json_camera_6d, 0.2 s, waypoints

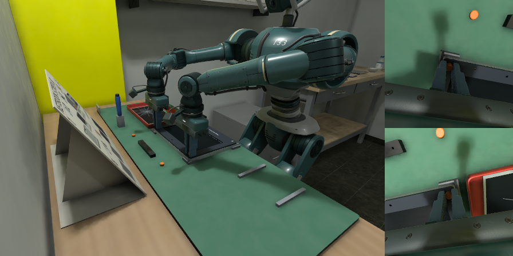R -137 -14 875, -2 91 41, -54 -35 76, 12. L -5 72 689, -2 91 42, -54 -36 76, 12. Base. Camera 392, 2 -91 -41
{"right": {"position": [-0.137, -0.014, 0.875], "rotation": [-0.842, 0.206, -0.499, -0.539, -0.354, 0.764], "gripper": 0.012}, "left": {"position": [-0.005, 0.072, 0.689], "rotation": [-0.842, 0.208, -0.497, -0.539, -0.360, 0.762], "gripper": 0.012}, "base": [0.000, 0.000, 0.000]}

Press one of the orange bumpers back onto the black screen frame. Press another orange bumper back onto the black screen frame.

{"right": {"position": [-0.138, -0.005, 0.879], "rotation": [-0.849, 0.203, -0.487, -0.527, -0.359, 0.770], "gripper": 0.000}, "left": {"position": [-0.005, 0.081, 0.691], "rotation": [-0.838, 0.214, -0.503, -0.546, -0.357, 0.758], "gripper": 0.000}, "base": [0.000, 0.000, 0.000]}
